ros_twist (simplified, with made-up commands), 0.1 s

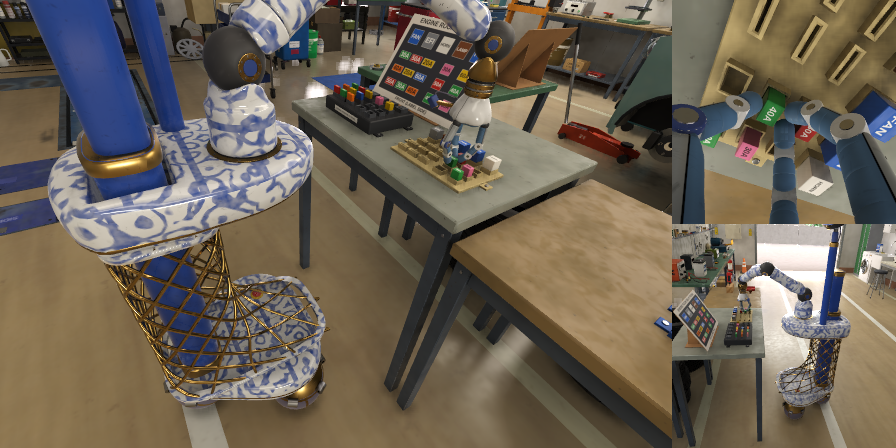R 530 -197 893, 0 0 -100, 100 1 0, 16, tips 0 -28 147, 8 5 147, -9 5 147. Base. Camera -129 -655 1254, 44 64 -63, 85 -52 7

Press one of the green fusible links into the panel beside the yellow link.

twist: {linear: {x: 0.000, y: 0.000, z: 0.000}, angular: {x: 0.00, y: 0.00, z: 0.00}}
gripper: {position: 0.000}
thumb: {thumb_x: 0.000, thumb_y: 0.000, thumb_z: 0.000}
index: {index_x: 0.000, index_y: 0.000, index_z: 0.000}
middle: {middle_x: 0.000, middle_y: 0.000, middle_z: 0.000}
cmd_vel: {linear: {x: 0.000, y: 0.000}, angular: {z: 0.00}}
